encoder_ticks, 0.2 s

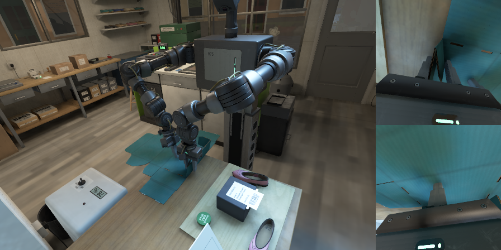R joints 86 20 -124 107 -35 -14 70, 448 -69 838, 5 36 -93, -99 -13 -11, 0. L joints 89 4 -121 93 -59 -2 8, 479 60 851, 0 0 -100, 17 -99 0, 34. Torso joints 791. Base. Camera 959 545 1500, -61 -60 -52, -67 74 -8
3022,2279,642,3270,1645,1889,2845,0,3065,2093,674,3103,1376,2025,2140,34,791,0,0,2048

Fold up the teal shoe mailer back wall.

3016,2277,640,3263,1648,1889,2841,0,3073,2091,688,3155,1360,2008,2187,34,791,0,0,2048
